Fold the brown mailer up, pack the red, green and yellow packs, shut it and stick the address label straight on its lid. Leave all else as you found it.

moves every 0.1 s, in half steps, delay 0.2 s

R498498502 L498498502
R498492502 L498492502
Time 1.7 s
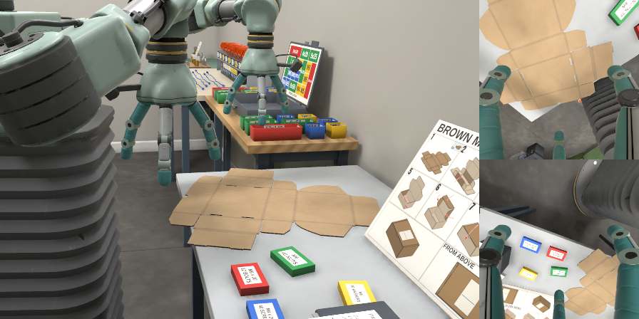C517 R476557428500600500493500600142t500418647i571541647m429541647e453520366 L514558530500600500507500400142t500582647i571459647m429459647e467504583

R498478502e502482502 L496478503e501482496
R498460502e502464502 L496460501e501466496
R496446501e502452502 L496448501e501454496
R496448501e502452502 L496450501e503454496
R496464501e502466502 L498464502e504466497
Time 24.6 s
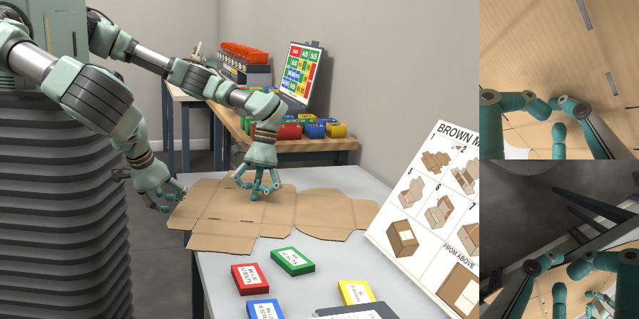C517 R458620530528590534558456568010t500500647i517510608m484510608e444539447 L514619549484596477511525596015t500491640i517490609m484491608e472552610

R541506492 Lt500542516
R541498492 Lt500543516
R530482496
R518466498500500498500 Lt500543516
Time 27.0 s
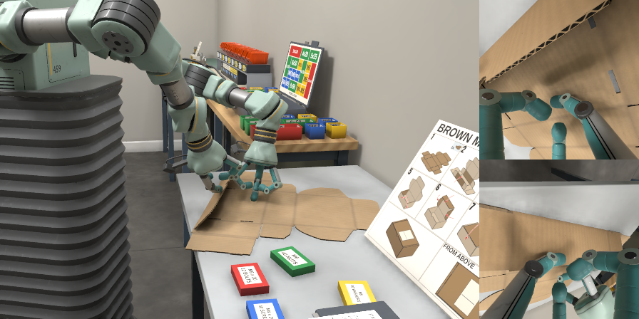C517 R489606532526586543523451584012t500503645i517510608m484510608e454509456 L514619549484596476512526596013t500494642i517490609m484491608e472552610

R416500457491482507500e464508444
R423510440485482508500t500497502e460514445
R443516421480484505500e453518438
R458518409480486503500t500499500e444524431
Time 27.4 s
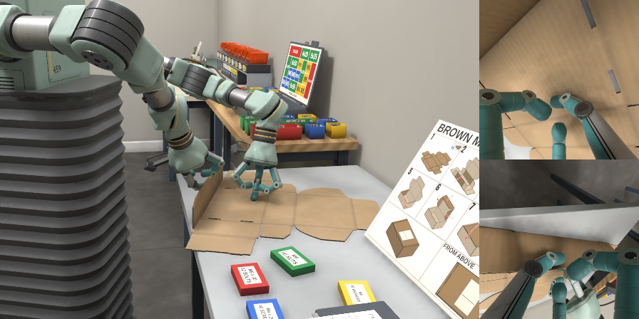C517 R477605527522587543518453586010t500501647i517510608m484510608e448512446 L514619548485596476511525596013t500494642i517490609m484491608e472552610

R468520399480488501500e436526426
R475520400482490500500e439522435
R482514428488492500500
R491508459t500501500
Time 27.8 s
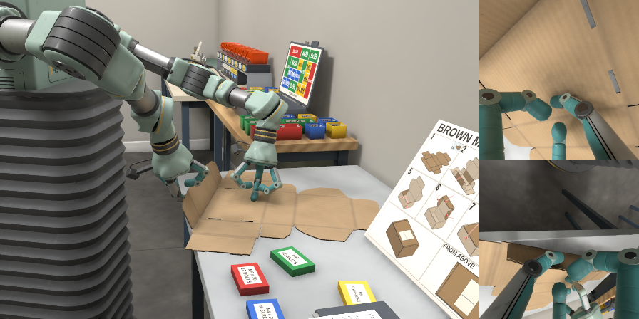C517 R469608511519592535511463592010t500499647i517510608m484510608e438516435 L514619548485596476512525596013t500494642i517490609m484491608e472552610

R496502484496498501500
hold
hold
hold
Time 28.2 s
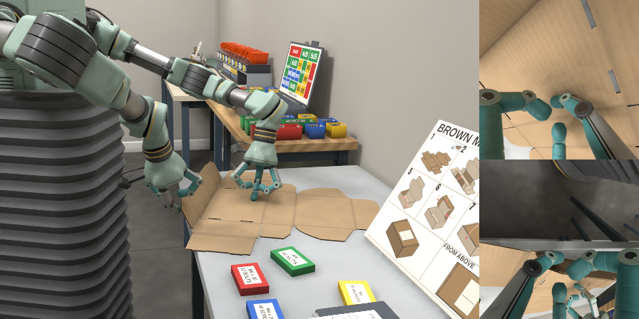C517 R468609505518593532509466594010t500500647i517510608m484510608e435517432 L514619548485596476511525596013t500494642i517490609m484491608e472552610

hold
hold
R503500504
hold
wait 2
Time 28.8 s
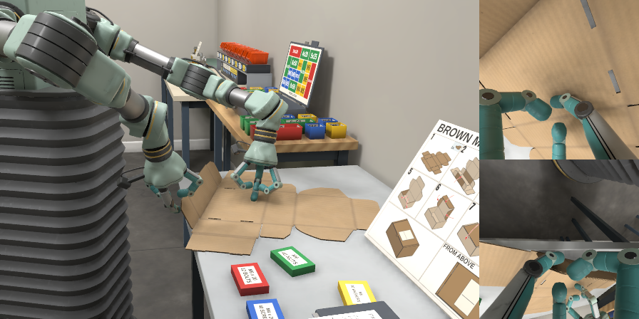C517 R468609505518593532509466594010t500500647i517510608m484510608e435517432 L514619548485596476512525596013t500494642i517490609m484491608e472552610

R528492498501500508500e509496509
R556484497502500514500e521488519
R582480497503500520500e534482532
R593482502505500522500
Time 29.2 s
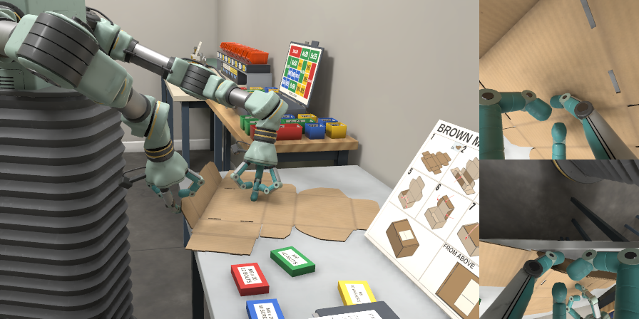C517 R471609505515594532510466594010t500500647i517510608m484510608e436516433 L514619548485596476511525596013t500494642i517490609m484491608e472552610

R595486514504500518500t500499500
R589488529
R571490549
R549488566
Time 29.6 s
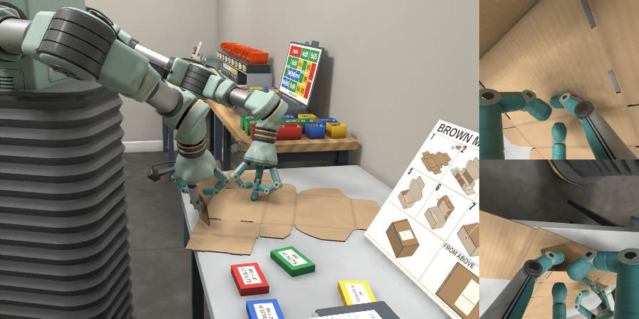C517 R485606506506594534514466593010t500499647i517510608m484510608e443515440 L514619548485596476512525596013t500494642i517490609m484491608e472552610

R518486578t500501499
R493484582
R477490572500500502500t500502499
R471502558501500504500
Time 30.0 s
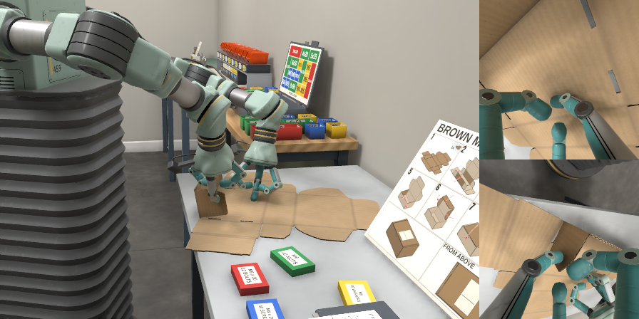C517 R490604517505594534514466593011t500499647i517510608m484510608e449515449 L514619548484596476512525596013t500494642i517490609m484491608e472552610

R470510546501500506500t500502499e518500532
R469518538501500506500
R468522532
R467528529t500501500
